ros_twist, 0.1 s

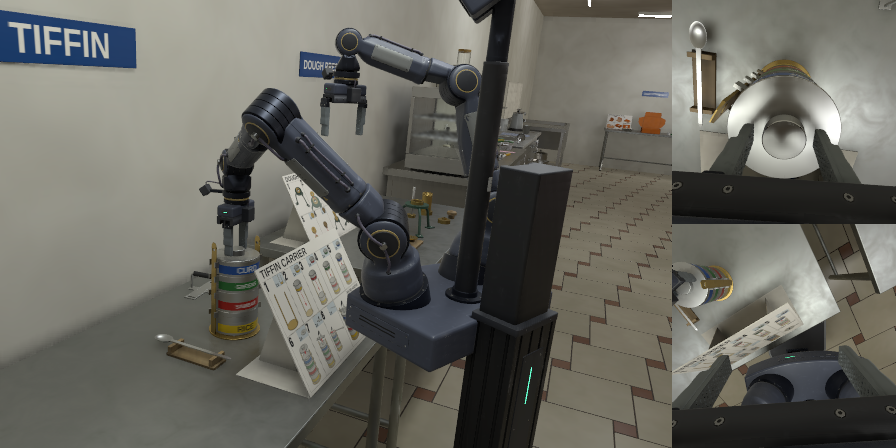R 371 68 538, 0 0 -100, 0 -100 0, 110. L 455 335 230, -1 0 -100, 49 -87 0, 60. Base. Camera -731 1037 684, 72 -64 -26, -64 -76 7

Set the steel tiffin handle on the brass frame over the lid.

right_twist: {linear: {x: 0.000, y: 0.000, z: 0.000}, angular: {x: 0.00, y: 0.00, z: 0.00}}
right_gripper: {position: 0.110}
left_twist: {linear: {x: 0.037, y: -0.010, z: 0.119}, angular: {x: 0.00, y: 0.00, z: 0.00}}
left_gripper: {position: 0.060}
cmd_vel: {linear: {x: 0.000, y: 0.000}, angular: {z: 0.00}}
